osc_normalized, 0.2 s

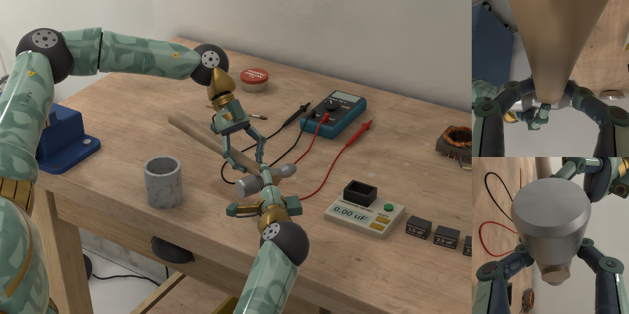R 433 265 1014, 4 100 -3, -1 3 100, 11, tips 0 -10 95, 0 12 96. L 422 304 1016, 26 -62 -74, 93 37 2, 17, tips 0 14 95, 0 -14 96. Camera 233 -713 1691, 14 83 -54, 98 -18 -3

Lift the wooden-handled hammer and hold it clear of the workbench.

[0.000, 0.000, 0.000, 0.000, 0.000, 0.000, 1.00, 0.000, 0.006, -0.012, 0.000, 0.000, -0.013, 0.000, 0.000, 0.000, 0.000, 0.000, 0.000, 0.56, 0.000, 0.114, 0.044, 0.000, -0.176, 0.088]
